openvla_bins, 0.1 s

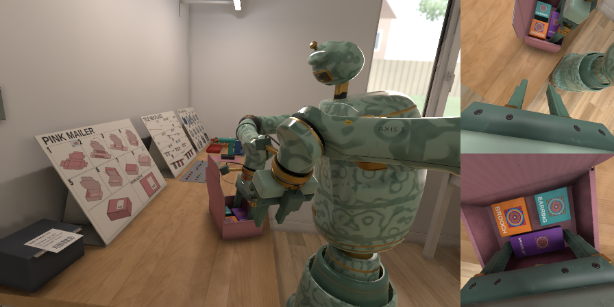R 37 191 739, -21 96 18, -29 -23 93, 103. L 81 134 501, -17 78 60, 95 -3 31, 40. Base. Camera 377, 5 -97 -24

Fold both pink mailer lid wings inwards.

128 128 128 128 128 128 250 128 128 128 128 128 128 92 128 128 128
